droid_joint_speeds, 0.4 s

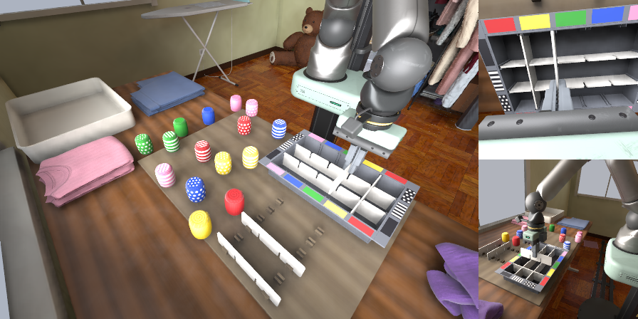R joints -25 34 16 105 -13 42 48, 442 307 101, 0 0 -100, 0 -100 0, 2. Torso joints 503. Camera 862 387 450, -49 -53 -69, -73 69 -1

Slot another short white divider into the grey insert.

[-0.04, 0.07, -0.04, 0.00, -0.04, -0.07, 0.05, 1.00, 0.000]
